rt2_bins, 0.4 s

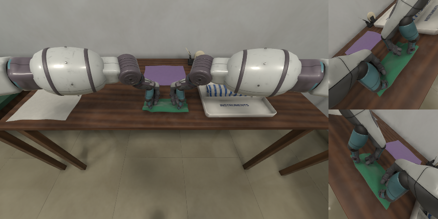R 700 -67 835, -18 1 -98, 89 43 -16, 20, tips 21 38 153, 30 78 155, 6 79 154. L 700 65 836, -18 0 -98, -89 42 16, 20, tips 21 -38 153, 30 -78 154, 6 -78 154. Base. Head 0 49. Camera 233 0 1321, 66 0 -75, 0 -100 0

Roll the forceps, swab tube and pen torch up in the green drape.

0 127 128 126 128 128 128 212 128 128 128 128 128 128 128 128 128 127 127 127 128 128 128 212 128 128 128 128 128 128 128 128 128 128 128 128 128 128
